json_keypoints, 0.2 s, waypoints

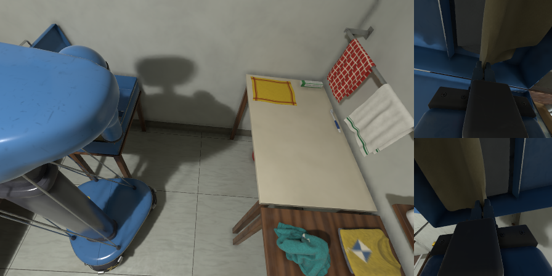R 486 -26 187, 5 -1 -100, 99 -13 5, 9. L 509 154 187, 7 11 -99, -99 13 -5, 7. Base. Camera -433 -483 1215, 57 -13 -81, -9 -99 10
{"right": {"points": [480.0, -24.1, 307.3, 472.1, -23.9, 186.7, 500.4, -27.5, 188.2]}, "left": {"points": [501.2, 140.6, 306.3, 495.8, 155.9, 186.7, 523.0, 152.3, 188.1]}, "base": [0.0, 0.0, 0.000]}

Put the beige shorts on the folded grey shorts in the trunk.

{"right": {"points": [495.5, -26.6, 287.6, 496.9, -27.7, 167.2, 516.9, -30.2, 169.1]}, "left": {"points": [517.4, 140.3, 287.0, 517.6, 153.2, 167.0, 543.3, 149.9, 169.5]}, "base": [0.1, 0.5, 0.001]}
